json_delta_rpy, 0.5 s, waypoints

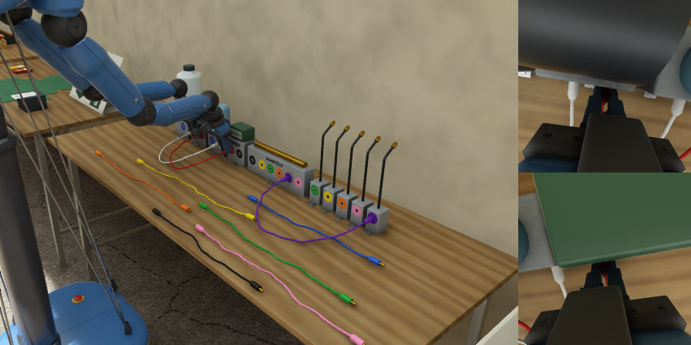R 667 -106 61, 33 0 -94, 0 -100 0, 14. L 669 104 61, 33 0 -94, 0 -100 0, 14. Base. Camera -422 -1583 822, 59 69 -43, 76 -65 0

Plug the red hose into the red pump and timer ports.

{"right": {"position": {"x": 26.4, "y": 0.1, "z": 2.7}, "rotation": {"roll": 0.1, "pitch": -2.5, "yaw": 0.0}, "grip": 0.00}, "left": {"position": {"x": 25.3, "y": -1.2, "z": 3.6}, "rotation": {"roll": 0.1, "pitch": -2.4, "yaw": 0.0}, "grip": 0.00}, "base": {"forward": 0.2, "left": 0.0, "turn_left": 0.0}}
